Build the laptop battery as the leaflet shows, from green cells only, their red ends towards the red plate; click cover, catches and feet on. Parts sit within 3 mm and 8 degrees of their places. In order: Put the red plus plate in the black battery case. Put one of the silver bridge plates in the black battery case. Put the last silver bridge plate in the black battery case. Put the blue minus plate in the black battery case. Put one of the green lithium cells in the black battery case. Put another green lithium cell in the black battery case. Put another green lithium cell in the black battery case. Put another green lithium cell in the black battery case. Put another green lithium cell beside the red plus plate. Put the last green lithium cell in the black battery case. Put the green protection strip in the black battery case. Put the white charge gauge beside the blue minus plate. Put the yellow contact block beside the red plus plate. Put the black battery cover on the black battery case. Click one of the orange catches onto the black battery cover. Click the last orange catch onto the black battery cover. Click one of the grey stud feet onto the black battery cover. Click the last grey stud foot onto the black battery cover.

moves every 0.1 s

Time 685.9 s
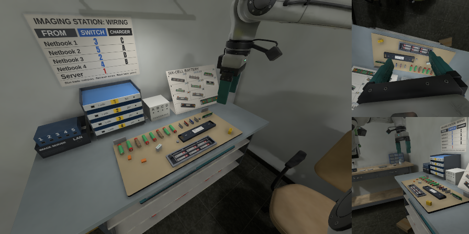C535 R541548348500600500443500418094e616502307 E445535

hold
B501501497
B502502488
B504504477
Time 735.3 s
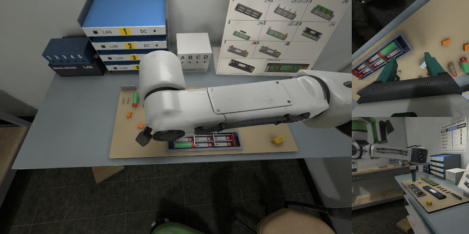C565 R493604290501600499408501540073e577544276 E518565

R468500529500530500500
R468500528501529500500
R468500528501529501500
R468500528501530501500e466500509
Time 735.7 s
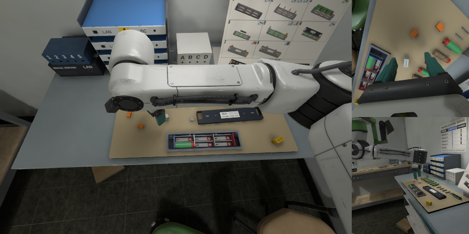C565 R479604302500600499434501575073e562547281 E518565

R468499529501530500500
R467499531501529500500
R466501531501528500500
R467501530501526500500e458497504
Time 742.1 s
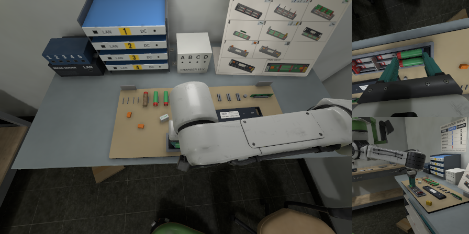C565 R507611279501600500400501497065e592549266 E518565

hold
R500500500500500500505
hold
hold
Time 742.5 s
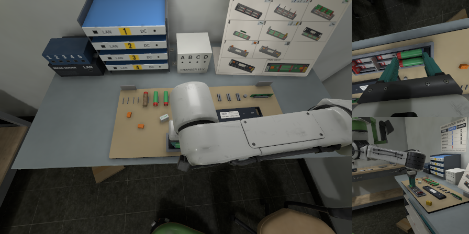C565 R507611279501600500400501497066e592549265 E518565

hold
R499496501500502500500
R499488503500505500500e499492503
R495484509500510500500e495489507
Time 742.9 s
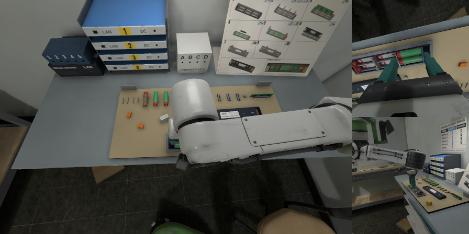C565 R507609280500600500400500500070e592548266 E518565

R488484518500518500500
R483488525500524500500
R482493528500527500500
R482497528500528500500
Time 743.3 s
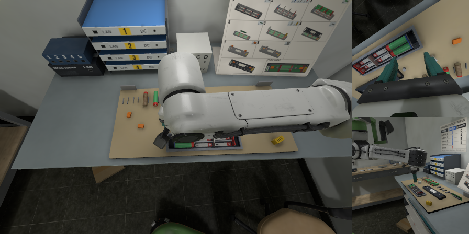C565 R501604289500600500405500532070e585547271 E518565

R483499528500528500500
R483500527500527500500e480502510
R483500526501528500500e480501510
R483499526501528500500e480502509
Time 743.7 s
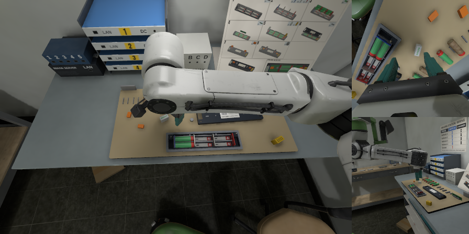C565 R494604301501600499426501568070e576548276 E518565

R484500526501528501500e479503508
R483499526501528501500e478502508
R483500527500528500500e477501508
R482500528500527500500
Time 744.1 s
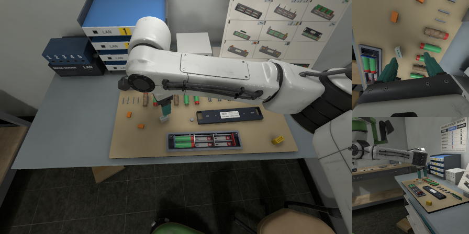C565 R487604313500600499460501592070e566549279 E518565

R481501530501526500500
R483505526501523500500
R488510518501517500500
R494510510501510500500
